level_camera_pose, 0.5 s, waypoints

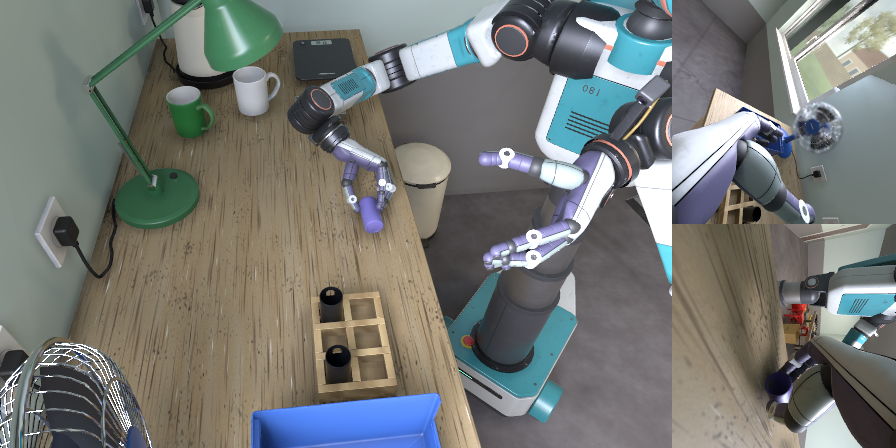R 68 703 706, 7 70 -71, 99 1 12, 31, tips 15 22 122, 21 68 123, 4 68 123, -12 62 120, -28 63 108. L 173 384 385, -100 6 7, 5 -36 93, 93, tips 15 10 122, 21 -103 119, 4 -105 123, -13 -106 119, -28 -101 98. Camera 725, 0 73 68, 100 0 0
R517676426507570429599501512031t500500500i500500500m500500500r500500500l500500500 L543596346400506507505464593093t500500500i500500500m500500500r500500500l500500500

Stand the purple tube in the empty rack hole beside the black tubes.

R515666422507572430600499509016t502519495i500489498m500493498
